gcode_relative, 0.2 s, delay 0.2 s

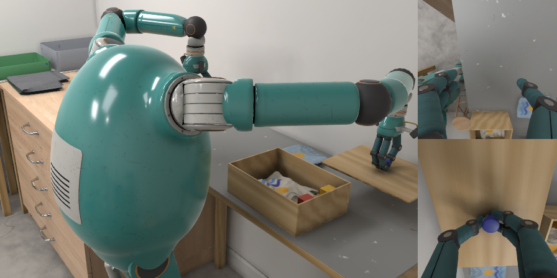R 571 -327 119, 0 -1 -100, -100 -1 0, 9, tips 0 -12 144, 12 15 146, -12 14 146. L 340 263 197, 0 1 -100, 100 -8 0, 105, tips 0 62 146, 12 -60 147, -12 -61 147. Base. Camera -504 -937 677, 55 73 -40, 80 -60 1

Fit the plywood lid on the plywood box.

T1 G91 G1 X-2.0 Y1.6 Z10.0 A0.0 B0.0 C0.0 S0.0
T2 G91 G1 X0.0 Y0.0 Z0.0 A0.0 B0.0 C0.0 S105.9
